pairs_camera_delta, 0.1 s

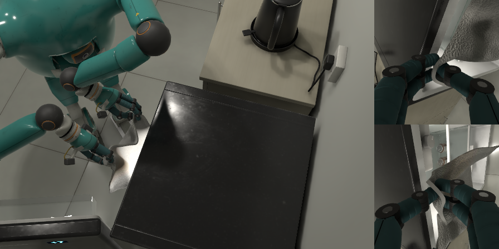R -238 108 1181, 55 54 64, -77 2 64, 0, tips 0 -6 142, 12 6 145, -12 4 144. L -167 -31 1267, 75 45 49, -66 44 62, 0, tips 0 7 146, 12 -4 147, -12 -5 147. Camera 1984, 0 -44 -90

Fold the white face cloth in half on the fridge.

R: position x=+0 y=-9 z=-18 rotation rx=+0.0 ry=+0.0 rz=+0.1 thumb thumb_x=+0 thumb_y=+22 thumb_z=-13 index index_x=+0 index_y=-19 index_z=-11 middle middle_x=+0 middle_y=-18 middle_z=-10 | L: position x=+0 y=-8 z=-17 rotation rx=-0.1 ry=+0.0 rz=+0.0 thumb thumb_x=+0 thumb_y=-33 thumb_z=-22 index index_x=+0 index_y=+25 index_z=-16 middle middle_x=+0 middle_y=+26 middle_z=-15
